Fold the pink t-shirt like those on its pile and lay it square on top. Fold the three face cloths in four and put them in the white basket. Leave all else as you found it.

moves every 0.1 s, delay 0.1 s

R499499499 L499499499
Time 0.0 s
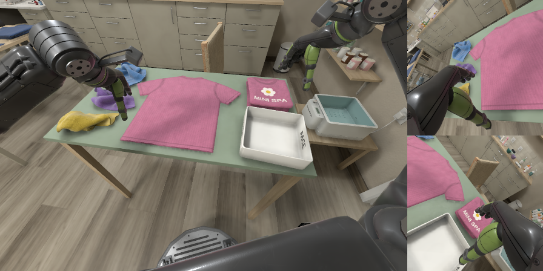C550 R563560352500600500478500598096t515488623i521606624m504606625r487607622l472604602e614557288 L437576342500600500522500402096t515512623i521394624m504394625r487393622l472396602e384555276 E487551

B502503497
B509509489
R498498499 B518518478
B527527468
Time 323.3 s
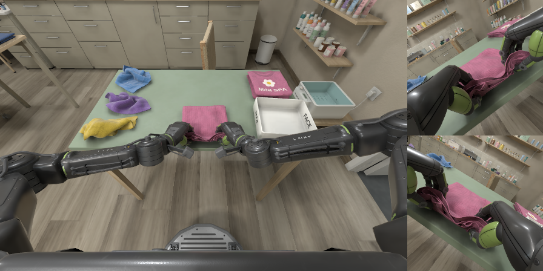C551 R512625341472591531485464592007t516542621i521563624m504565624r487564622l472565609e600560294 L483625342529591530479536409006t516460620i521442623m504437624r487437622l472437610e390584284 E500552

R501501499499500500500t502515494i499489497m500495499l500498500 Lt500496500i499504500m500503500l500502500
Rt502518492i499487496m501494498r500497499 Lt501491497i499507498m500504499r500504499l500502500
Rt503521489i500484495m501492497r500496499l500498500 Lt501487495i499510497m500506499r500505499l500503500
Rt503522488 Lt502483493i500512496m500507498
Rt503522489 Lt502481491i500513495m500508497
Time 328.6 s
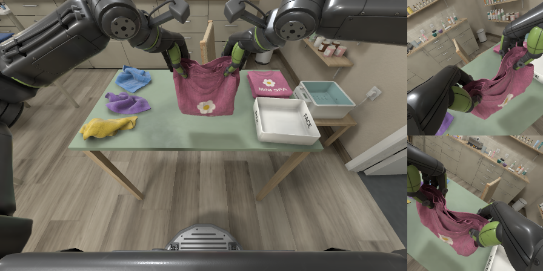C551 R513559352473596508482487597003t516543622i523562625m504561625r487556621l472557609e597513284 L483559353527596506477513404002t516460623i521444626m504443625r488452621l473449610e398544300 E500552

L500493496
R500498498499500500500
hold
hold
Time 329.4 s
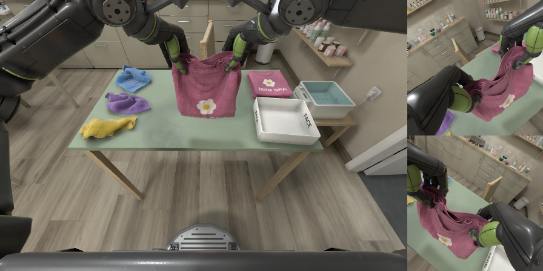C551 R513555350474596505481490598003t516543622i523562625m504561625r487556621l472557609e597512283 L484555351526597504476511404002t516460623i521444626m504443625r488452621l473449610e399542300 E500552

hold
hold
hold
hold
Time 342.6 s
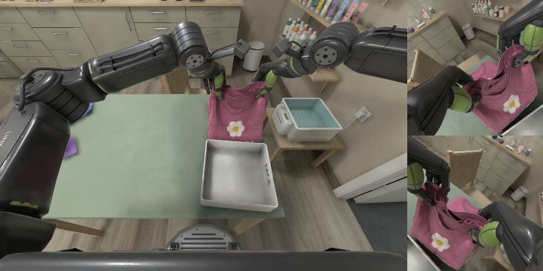C551 R541580352476597495478500597003t516543622i523561625m504561625r487556621l472557609e612528276 L511580353523597494474500403002t516460623i521444626m504443625r488452621l473449610e421550310 E500552

R499515518e491505513 L499515518
R499517518 L499517518
R500517518 L499517518
R500517517 L499517518
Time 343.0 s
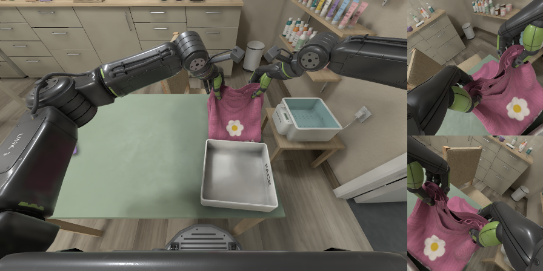C551 R541588362476597494477500597003t517543622i523561625m504561625r487556621l472557609e608530282 L511588363523597494474500403002t516460623i521444626m504443625r488452621l473449610e423554311 E500552

R500517517 L499517517501499499500e506505501
R499516517502501500500 L499516517502499499500e507507501
R499516517 L499515517503499499500e508510501
R499516517502501500500 L499516517e508511500
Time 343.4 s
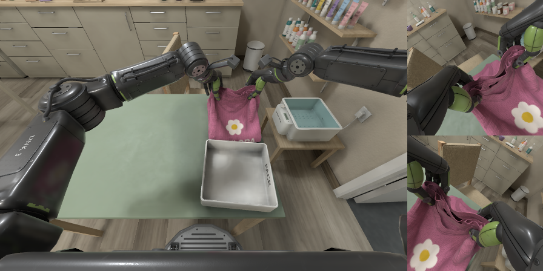C551 R541595369476597495478499598003t516543622i523561625m504561625r487556621l472557609e604534287 L511595370524597495475501403002t516460623i521444626m504443625r488452621l473449610e426557311 E500552

R499515516503500500500 L498514517502500500500e508508500
R499513514503500500500 L498513514502500500500e507507500
R499509510 L499509510502499499500
R499505507501501500500 L499506507502499499500
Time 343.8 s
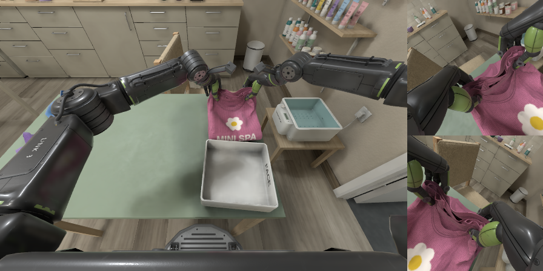C551 R541602377476597499478496598003t517543622i523562625m504561625r487556621l472557609e601539292 L511602378524597498475504403002t516460623i521444626m504443625r488452621l473449610e429560311 E500552

R499502503 L499502503
R499500500501500500500
hold
hold
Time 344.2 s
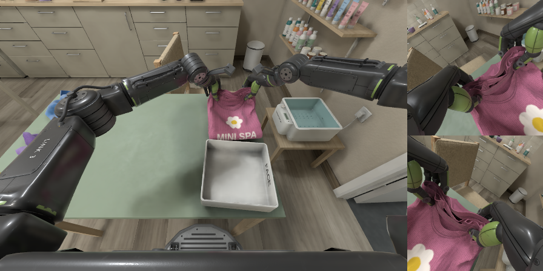C551 R541604379475597500479495598003t517543622i523562625m504561625r487556621l472557609e600540293 L511603380525597499476506403002t516460623i521444626m504443625r488452621l473449610e430562311 E500552

hold
hold
hold
R498498499
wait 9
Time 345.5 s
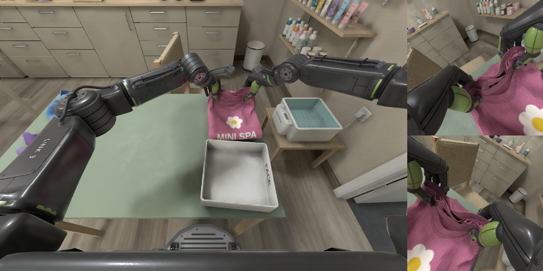C551 R541604379475597500479495598003t517543622i523562625m504561625r487556621l472557609e599540293 L511603380525597499476506403002t516460623i521444626m504443625r488452621l473449610e430562311 E500552

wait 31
R499501503 L498502503
R499505507501500500500 L498505508501500500500
R499508511 L499508511
R500509513502501501500 L499509513502500500500
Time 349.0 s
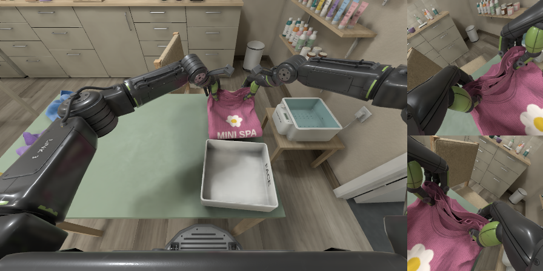C551 R541605382475597500479494598003t517543622i523562625m504561625r487556621l472557609e598541294 L511605382525597500475506403002t516460623i521444626m504443625r488452621l473449610e432562311 E500552

R500510514 L498510514
R500510514502501500500 L498510514502499499500
R499510514502501500500 L499510514502499499500
R500509513503501500500 L499509513503499499500
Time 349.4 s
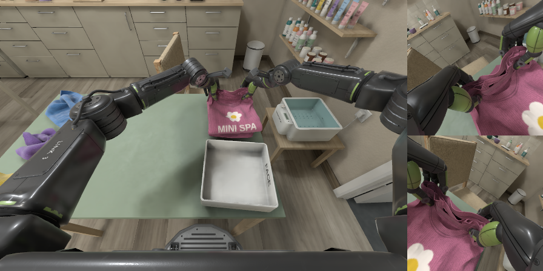C551 R541610388474597503480492598003t517543622i523562625m504561625r487556621l472557609e595546297 L511610389525597502476508403002t516460623i521444626m504443625r488452621l473449610e436565311 E500552

R500508511503500500500 L499508512
R499506509502500500500 L499506509502500500500
R499503505 L499503504502500500500
R499501501501501500500
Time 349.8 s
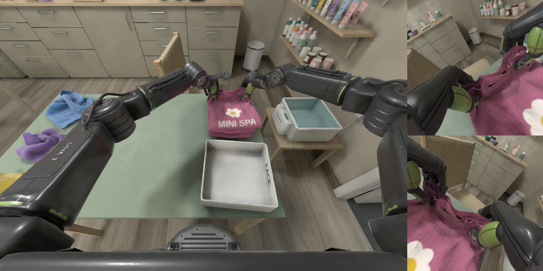C551 R541614393474596506480489597003t517543622i523562625m504561625r487556621l472557609e591551300 L511614394526596505477511403002t517460623i521443626m504443625r488452621l473449610e441567311 E500552

hold
hold
hold
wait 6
R499499497500499500500 L499499498499500500500
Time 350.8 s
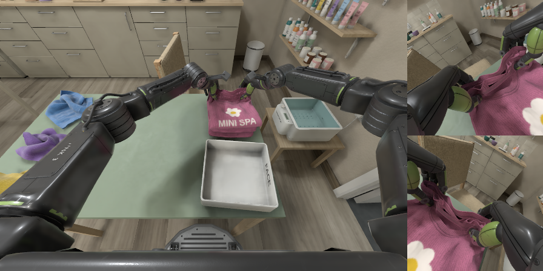C551 R541614394474596506481489598003t517543622i523562625m504561625r487556621l472557609e591551300 L511614394526596506477512403002t517460623i521443626m504443625r488452621l473449610e441567311 E500552

R499499495499499500500e500497501 L499500497
R499500493498499499500 L499500496498500500500
R499499493498499499500 L499500495497500500500
R499501493498500499500 L499500495497501500500
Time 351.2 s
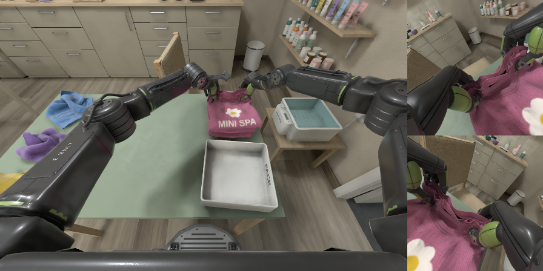C551 R541614392474596505480490597003t517544622i523562625m504561625r487556621l472557609e591550300 L511615393526597504477510403002t517460623i521443626m504443625r488452621l473449610e441567311 E500552

R499500493498500499500 L499500495498501501500
R499500493498499499500 L499500495
R499500494498499500500 L500500495498500500500
R499500496
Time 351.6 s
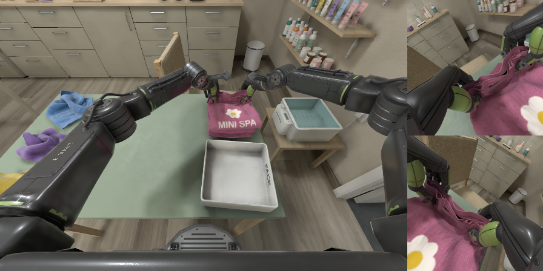C551 R541615389475597501479493598002t517544622i523562625m504561625r487556621l472557609e592549299 L511615392525597500476507403002t517460623i521444626m504444625r488452621l473449610e441567311 E500552

hold
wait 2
R499499498
L498499498
hold
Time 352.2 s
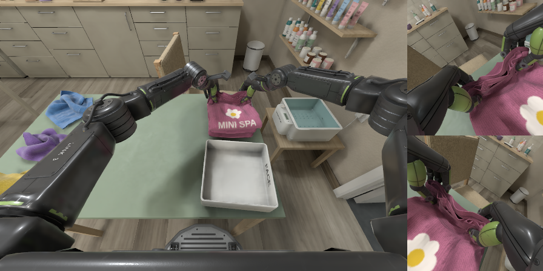C551 R541615389475597500479494598002t517543622i523562625m504561625r487556621l472557609e592549299 L512615391525597498476505403002t517460623i521444626m504444625r488452621l473449610e442567311 E500552

hold
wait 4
R499499500501500500500t502524487i497481493 L499499499502500500500t500488496i499510497
R499498501502500500500t502522489i498482494 L499498500503500500500t499494498i499506498m500502499r500496500l499496500
R499498501503501500500t501515493i498486495m501493497l500501500 L499498500504499499500t499501500i499500499m500499500r500492500l499492500
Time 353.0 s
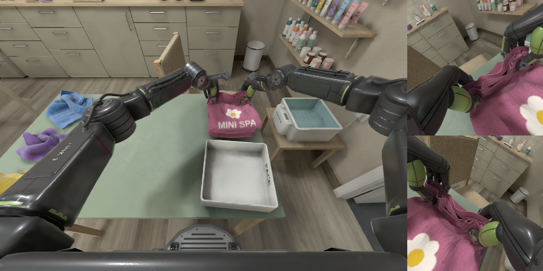C551 R541615389475597501479494598003t516543622i522562625m504561625r487556621l472557609e592549299 L511615391525597500476506403002t517460623i521443626m504444625r488452621l473449610e441567311 E500552

R499497502504501501500t500500499i500494498m500498499r500504500l500505500 L499497500504499498500t499508501i500494499m500494500r500486501l499489500
R498497503505501501500t499489502i499500500m500501500r501507500l500507500 L499497501504499499500t499509501m500494500l500493500
R498498503505501501500t499486502i500503500m500504500r501509500l500508500 L500497501505499499500t499509501i500493500m500494500r500492500l500493500
R499497503504501501500t499485502i500505500m500506500l500507500 L500497501505499499500t499506500i500495500m500495500r500495500l501493500
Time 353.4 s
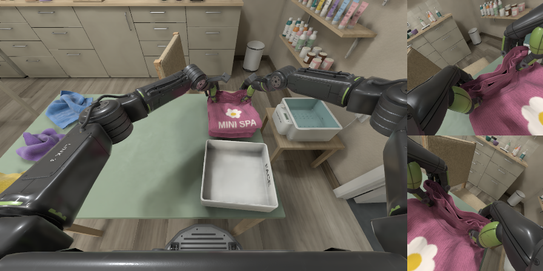C551 R541614390474596505480489597004t516541622i521561625m504561625r487558621l472560609e593549299 L511615392526596505477511403009t516465624i521440625m504440625r488441622l472440609e439568311 E500552

R499497502504502500500t499487501i500506500r500505500l500506500 L500497500505499499500t500505500i500495500m500495500r500495500l501492500e497499500
R498497502504501500500t499489501i500504500m500503500r500504500 L500497500504499499500r500496500
R498497501503500501500t499492500 L499497500503500499500t500502500
hold
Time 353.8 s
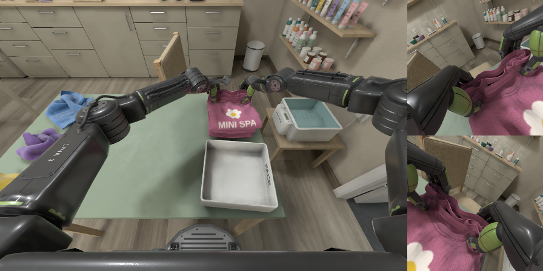C551 R541614393473595513482482597027t515524624i521567626m504567625r488567621l472569609e593549299 L512614393528595513479519404025t515473624i521433625m504433625r488433622l473431610e437568311 E500552

R499499499501501500500t500498500
Rt500501500i500499500r500496500l500497500
Rt501509499i500496499m500499500r500494500l500495500
Rt501516497i500493498m500497499l500495500
